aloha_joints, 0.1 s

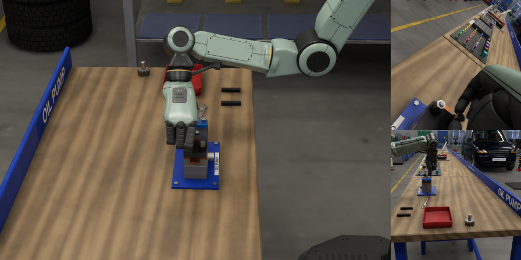R joints -5 21 83 37 -99 -80, 574 169 921, 0 0 -100, -5 100 0, 5, tips 22 40 128, 24 74 130, 8 53 90, -13 48 80. Torso joints 759. Base. Camera 471 1494 1859, 5 -83 -56, -100 -5 -2
[-0.091, 0.365, 1.443, 0.653, -1.733, -1.392, 0.04, 0.022, 0.040, 0.128, 0.024, 0.074, 0.130, 0.008, 0.053, 0.090, -0.013, 0.048, 0.080, 0.759, 0.000, 0.000, 0.000]

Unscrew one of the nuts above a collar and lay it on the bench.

[-0.091, 0.374, 1.430, 0.653, -1.727, -1.395, 0.04, 0.022, 0.040, 0.128, 0.024, 0.073, 0.131, 0.008, 0.053, 0.090, -0.014, 0.048, 0.079, 0.759, 0.000, 0.000, 0.000]
